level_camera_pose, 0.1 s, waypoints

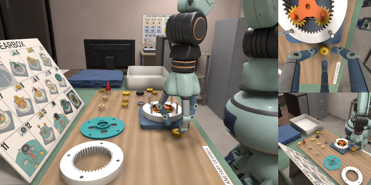R 114 241 462, 1 100 0, 89 0 -45, 43, tips 0 -29 147, 25 15 147, -26 15 147. Base. Camera 288, 0 31 95, 100 -1 0
R528560365501600500589500455043t500500500i500500500m500500500 B500500500

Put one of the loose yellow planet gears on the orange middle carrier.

R528561366500600500589500455043
